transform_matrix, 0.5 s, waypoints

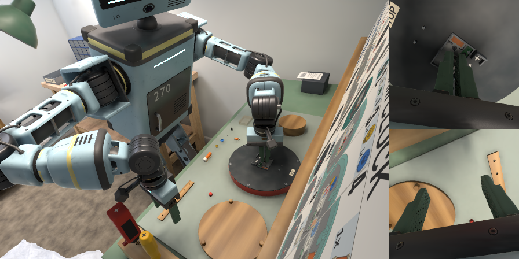R 356 -371 129, -1 0 -100, -99 15 1, 70. L 490 -16 73, 0 0 -100, -92 -38 0, 5. Base. Camera 722 -583 651, -56 60 -57, 80 58 -18
right matrix: -0.154 -0.988 -0.007 0.356 -0.988 0.154 -0.005 -0.371 0.006 0.006 -1.000 0.129; gripper: 0.070
left matrix: 0.380 -0.925 0.004 0.490 -0.925 -0.380 0.000 -0.016 0.001 -0.003 -1.000 0.073; gripper: 0.005
base: 0.000 0.000 0.000

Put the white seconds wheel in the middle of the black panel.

right matrix: -0.154 -0.988 -0.007 0.356 -0.988 0.154 -0.005 -0.372 0.006 0.007 -1.000 0.129
left matrix: 0.381 -0.925 0.003 0.490 -0.925 -0.381 -0.001 -0.016 0.002 -0.003 -1.000 0.070
